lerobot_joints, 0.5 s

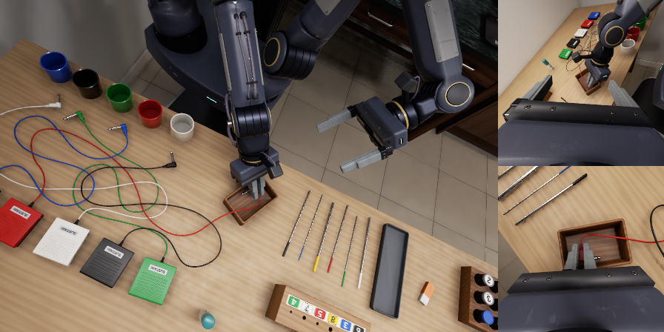R joints -69 65 -20 77 24 27 156, 379 331 31, 22 47 -85, 90 -43 0, 9. L joints 41 -16 -25 111 43 84 37, 282 396 241, 69 -50 -51, -71 -58 -40, 110. Torso joints 410. Camera 637 276 704, -41 0 -91, -51 83 23
{"right_j1.pos": -69.4, "right_j2.pos": 65.1, "right_j3.pos": -19.8, "right_j4.pos": 77.5, "right_j5.pos": 23.5, "right_j6.pos": 26.7, "right_j7.pos": 156.0, "right_grip.pos": 8, "left_j1.pos": 40.9, "left_j2.pos": -15.6, "left_j3.pos": -24.9, "left_j4.pos": 110.9, "left_j5.pos": 42.8, "left_j6.pos": 83.6, "left_j7.pos": 37.2, "left_grip.pos": 100, "t1.pos": 410.0}

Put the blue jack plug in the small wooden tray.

{"right_j1.pos": -69.1, "right_j2.pos": 65.5, "right_j3.pos": -19.5, "right_j4.pos": 77.6, "right_j5.pos": 23.7, "right_j6.pos": 26.2, "right_j7.pos": 155.7, "right_grip.pos": 22, "left_j1.pos": 40.9, "left_j2.pos": -15.6, "left_j3.pos": -24.9, "left_j4.pos": 110.9, "left_j5.pos": 42.8, "left_j6.pos": 83.6, "left_j7.pos": 37.2, "left_grip.pos": 100, "t1.pos": 410.0}
